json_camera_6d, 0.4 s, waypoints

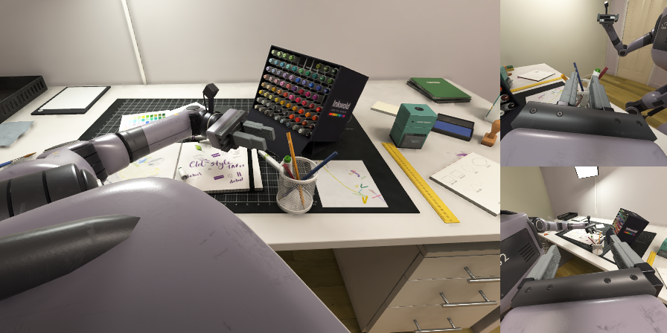R 335 34 115, -71 -38 59, 70 -51 51, 94. L 30 -59 539, 81 27 -51, -54 67 -51, 25. Camera 434, 0 -78 -62
{"right": {"position": [0.335, 0.034, 0.115], "rotation": [-0.106, -0.773, -0.625, 0.699, -0.505, 0.506], "gripper": 0.094}, "left": {"position": [0.030, -0.059, 0.539], "rotation": [-0.205, -0.693, -0.691, -0.544, 0.668, -0.508], "gripper": 0.025}}

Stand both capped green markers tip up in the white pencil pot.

{"right": {"position": [0.335, 0.034, 0.115], "rotation": [-0.106, -0.773, -0.625, 0.699, -0.505, 0.507], "gripper": 0.094}, "left": {"position": [0.046, -0.052, 0.571], "rotation": [0.106, -0.493, -0.863, -0.685, 0.593, -0.423], "gripper": 0.042}}
